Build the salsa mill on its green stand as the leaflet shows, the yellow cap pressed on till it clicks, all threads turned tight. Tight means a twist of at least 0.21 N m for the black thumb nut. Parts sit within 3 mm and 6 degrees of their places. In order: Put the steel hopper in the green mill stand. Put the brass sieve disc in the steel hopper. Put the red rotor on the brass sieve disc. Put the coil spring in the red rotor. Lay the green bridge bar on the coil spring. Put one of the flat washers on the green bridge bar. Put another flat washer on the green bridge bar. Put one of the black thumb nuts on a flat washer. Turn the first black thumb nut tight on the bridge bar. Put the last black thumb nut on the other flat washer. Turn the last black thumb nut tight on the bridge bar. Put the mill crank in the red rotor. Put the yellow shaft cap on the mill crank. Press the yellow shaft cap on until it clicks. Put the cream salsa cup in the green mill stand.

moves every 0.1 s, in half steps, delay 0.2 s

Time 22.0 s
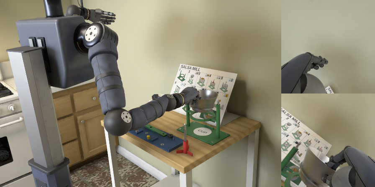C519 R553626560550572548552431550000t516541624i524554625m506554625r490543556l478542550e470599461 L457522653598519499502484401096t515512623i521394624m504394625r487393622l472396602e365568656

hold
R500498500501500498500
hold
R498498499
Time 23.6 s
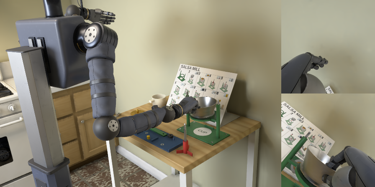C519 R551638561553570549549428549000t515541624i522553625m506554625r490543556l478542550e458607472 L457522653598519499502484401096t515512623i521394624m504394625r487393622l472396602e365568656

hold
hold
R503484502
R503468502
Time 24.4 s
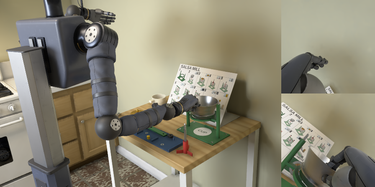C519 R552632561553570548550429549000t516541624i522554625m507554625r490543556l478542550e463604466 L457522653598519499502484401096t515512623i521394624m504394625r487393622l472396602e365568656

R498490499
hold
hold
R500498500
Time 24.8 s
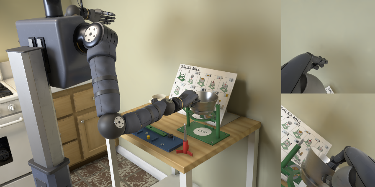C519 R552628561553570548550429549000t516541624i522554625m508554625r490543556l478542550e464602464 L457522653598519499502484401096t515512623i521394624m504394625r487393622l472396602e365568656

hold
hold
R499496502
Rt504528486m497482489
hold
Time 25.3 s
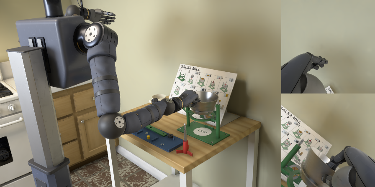C519 R552628561553570548550429549000t516541624i522554625m508554625r490543556l478542550e465602464 L457522653598519499502484401096t515512623i521394624m504394625r487393622l472396602e365568656

R498498499
Rm499484490
hold
R497504501499500497500
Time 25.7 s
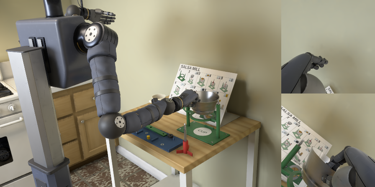C519 R552628561553570548550429549000t516541624i522554625m505553625r490543556l478542550e465602464 L457522653598519499502484401096t515512623i521394624m504394625r487393622l472396602e365568656

R494512506498500496500
R491518506496500495500
R491516506496500495500
R495508504
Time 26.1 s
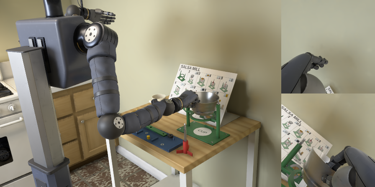C519 R551630562554570547549429550000t516541624i522554625m505553625r490543556l478542550e462604467 L457522653598519499502484401096t515512623i521394624m504394625r487393622l472396602e365568656

R497502501t503528487m500486491
hold
hold
Rt503528486m499485490
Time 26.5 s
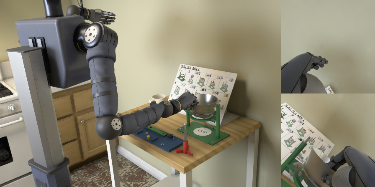C519 R551632562554570546548429551000t516541624i522554625m505553625r490543556l478542550e461605468 L457522653598519499502484401096t515512623i521394624m504394625r487393622l472396602e365568656

R499500502498500499500
R498504503497500498500
R496506502497500498500
R496508502
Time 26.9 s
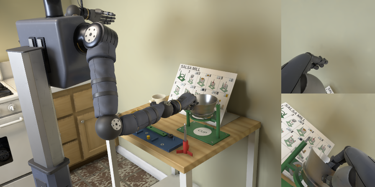C519 R551633563555570545548429553000t516541624i522554625m506553625r490543556l478542550e462605468 L457522653598519499502484401096t515512623i521394624m504394625r487393622l472396602e365568656

R497512501500500500500
R500516500
R500518500
R500516500t502527487m498484490
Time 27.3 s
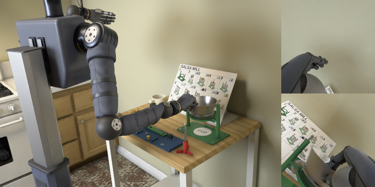C519 R550636563555571544548430553000t516541624i522554625m506553625r490543556l478542550e461606469 L457522653598519499502484401096t515512623i521394624m504394625r487393622l472396602e365568656

R501510503
hold
hold
Rt501527487m497483489
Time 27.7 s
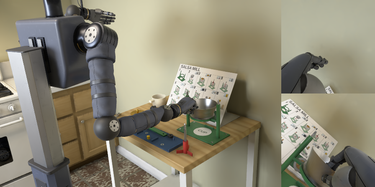C519 R550638563555571544548430553000t516541624i522554625m507553625r490543556l478542550e459607472 L457522653598519499502484401096t515512623i521394624m504394625r487393622l472396602e365568656

hold
R500500500500500500500t500514494i500492497m498491495
Rt501500500i500499500m501500500
Rt500498500i500501500m501501500
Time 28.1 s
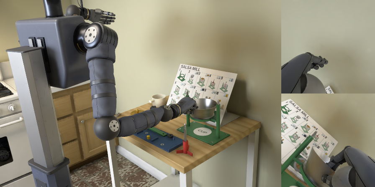C519 R550638563554571544548430553000t516541624i522555625m507553625r490543556l478542550e459607471 L457522653598519499502484401096t515512623i521394624m504394625r487393622l472396602e365568656

Rt500497500i499502500m501503500
Rt500497500i499503500m500503500
Rt499492500i500508500m500508500r500499502l500499501
Rt499492500i501508500m500508500r501496504l501498505
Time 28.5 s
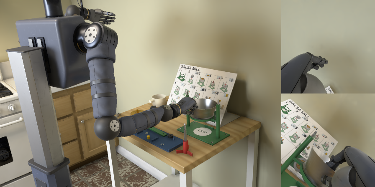C519 R550638563554571544548430553004t516538624i522557626m508556625r490543556l478542550e459607472 L457522653598519499502484401096t515512623i521394624m504394625r487393622l472396602e365568656

Ri502505499r500499505l501499504
Rm499503500r500499503l501498504
Rr500501505l501499504
R498490496l500499504
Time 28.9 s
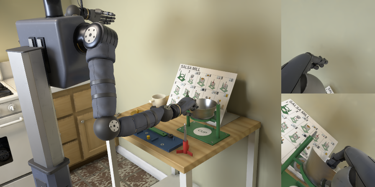C519 R550638563555571544548430553019t515530624i523564625m508564625r490541560l478540554e459607472 L457522653598519499502484401096t515512623i521394624m504394625r487393622l472396602e365568656

R494470491l500501503
R490458486r500500502l500500502
R488456485
R490464489e517474466
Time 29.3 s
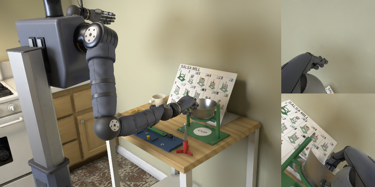C519 R549634562555571544548430553020t515530624i523564625m507564625r490541564l478539559e461604467 L457522653598519499502484401096t515512623i521394624m504394625r487393622l472396602e365568656

R494476494r500499501
R497488498
hold
hold
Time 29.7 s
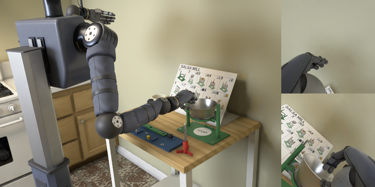C519 R547627560555571544548430553020t515530624i523564625m507564625r490540566l478539560e463600461 L457522653598519499502484401096t515512623i521394624m504394625r487393622l472396602e365568656

hold
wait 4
Rt500498501i500502501m500499500
R501500498t499490502i499512503m499493496
Rt500475502i498525502m498480476
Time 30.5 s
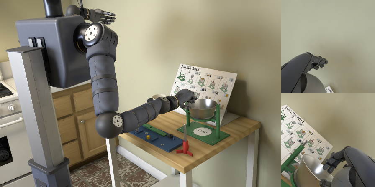C519 R547627560555571544548430553021t515529624i523565626m507564625r490540566l478539560e463600461 L457522653598519499502484401096t515512623i521394624m504394625r487393622l472396602e365568656

Rt500467500i494532500m499479459
Rt501468497i495528497m500488459
Ri494518496m501498473
hold
